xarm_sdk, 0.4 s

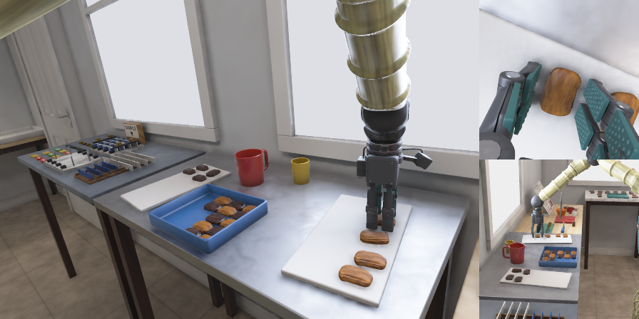R 800 -507 30, 1 1 -100, -97 -23 -1, 50. Base. Camera 193 -710 391, 67 68 -32, 68 -73 -12
arm.set_servo_cartesian([800.0, -506.9, 29.8, -179.2, 0.3, -76.8])
arm.set_gripper_position(381)
base.move(0.0, 0.0, 0.0)

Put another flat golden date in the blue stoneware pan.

arm.set_servo_cartesian([798.9, -506.4, 29.5, -179.1, 0.3, -76.8])
arm.set_gripper_position(260)
base.move(0.1, 0.0, 0.0)
